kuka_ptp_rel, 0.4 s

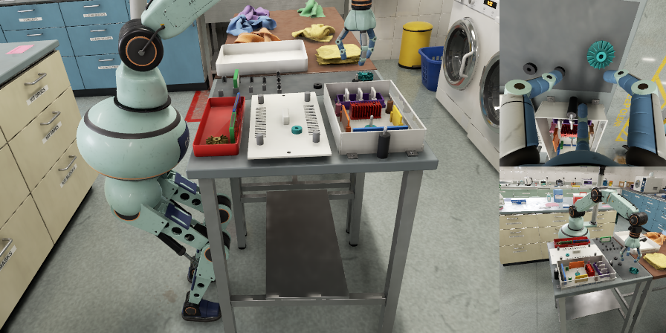R joints -14 43 56 -3 71 43, 607 151 89, 0 0 -100, 88 -47 0, 71, tips 0 -43 146, 38 22 146, -38 22 146. Torso joints 202. Base. Camera 276 -1119 513, -3 84 -54, 100 -1 -7

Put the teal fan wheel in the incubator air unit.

PTP_REL {A1 -1.64, A2 12.60, A3 -22.00, A4 -0.25, A5 9.50, A6 5.38}
GRIP(71.2)
